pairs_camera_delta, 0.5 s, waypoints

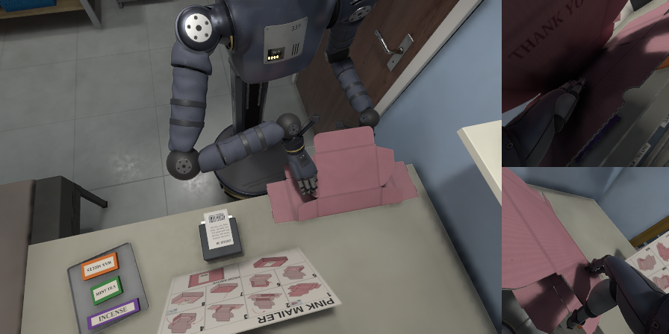R 175 29 906, -3 40 92, 59 75 -30, 96, tips 15 -12 123, 20 97 126, 4 106 125, -13 107 121, -28 104 102. L 398 25 1050, -6 66 75, 11 -74 66, 30, tips 55 -104 74, 27 -144 96, 4 -154 101, -18 -145 97, -39 -123 85. Base. Camera 1739, 4 -39 -92

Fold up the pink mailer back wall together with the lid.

R: position x=+0 y=+2 z=+2 rotation rx=+0.5 ry=-0.3 rz=+0.4 thumb thumb_x=+0 thumb_y=+1 thumb_z=+0 index index_x=+1 index_y=+0 index_z=+0 middle middle_x=+0 middle_y=+0 middle_z=+0 ring ring_x=+0 ring_y=+0 ring_z=+0 little little_x=+0 little_y=+0 little_z=+0 | L: position x=+0 y=+1 z=+7 rotation rx=+1.9 ry=-0.2 rz=+0.5 grip=-16 thumb thumb_x=+0 thumb_y=+0 thumb_z=+0 index index_x=+0 index_y=+4 index_z=+4 middle middle_x=+0 middle_y=+11 middle_z=+10 ring ring_x=+0 ring_y=+1 ring_z=+2 little little_x=+0 little_y=+0 little_z=+0 | base forward=+0 left=+0 turn_left=+0.1
